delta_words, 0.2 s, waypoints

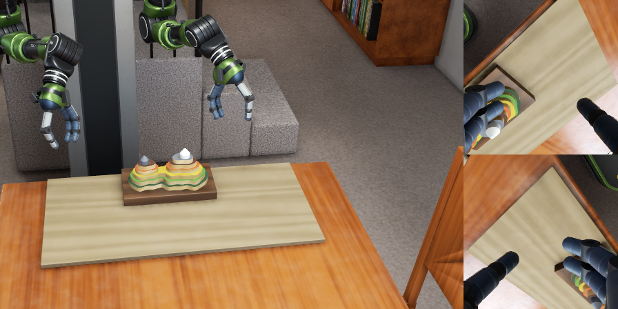R -408 929 1508, 15 95 -26, 44 17 88, 47, tips 0 -32 145, 12 32 147, -12 32 147. L 38 885 1602, 14 96 -24, 80 -26 -54, 79, tips 0 49 146, 12 -47 147, -12 -48 147. Camera 1096, 2 54 84, 100 -4 0

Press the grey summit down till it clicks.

R right 0 close 1t500500500i500500500m500500500 L right 18 up 5 away 19 tipaway 1 ccw 2 tipright 1 open 1t500500500i500500500m500500500
